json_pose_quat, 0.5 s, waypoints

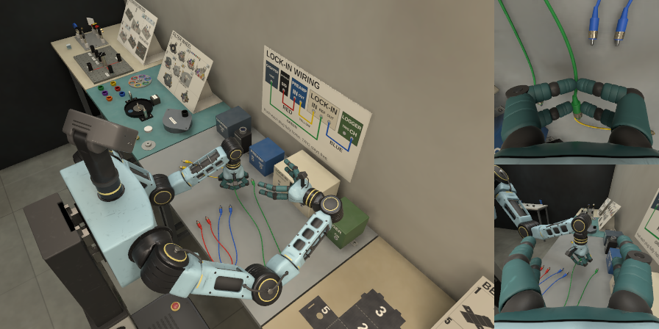R 534 -108 304, -17 98 -11, 98 17 5, 112, tips 19 -66 131, 19 66 131, -19 66 131, -19 -66 131. L 519 117 52, 1 0 -100, -86 50 -1, 0, tips 19 7 109, 19 -8 109, -19 -12 108, -19 12 108. Base. Camera -27 -693 1194, 42 55 -72, 80 -60 0
{"right": {"position": [0.534, -0.108, 0.304], "rotation": [0.499, -0.464, -0.581, -0.445], "gripper": 0.112, "thumb": [0.019, -0.066, 0.131], "index": [0.019, 0.066, 0.131], "middle": [-0.019, 0.066, 0.131], "ring": [-0.019, -0.066, 0.131]}, "left": {"position": [0.519, 0.117, 0.052], "rotation": [0.005, -0.498, 0.867, -0.004], "gripper": 0.000, "thumb": [0.019, 0.007, 0.109], "index": [0.019, -0.008, 0.109], "middle": [-0.019, -0.012, 0.108], "ring": [-0.019, 0.012, 0.108]}, "base": [0.000, 0.000, 0.000]}

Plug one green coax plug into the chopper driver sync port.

{"right": {"position": [0.534, -0.108, 0.303], "rotation": [0.499, -0.465, -0.581, -0.445]}, "left": {"position": [0.514, 0.118, 0.053], "rotation": [0.001, -0.498, 0.867, -0.001], "thumb": [0.019, 0.003, 0.107], "index": [0.019, -0.004, 0.106], "middle": [-0.019, -0.008, 0.106], "ring": [-0.019, 0.009, 0.106]}}
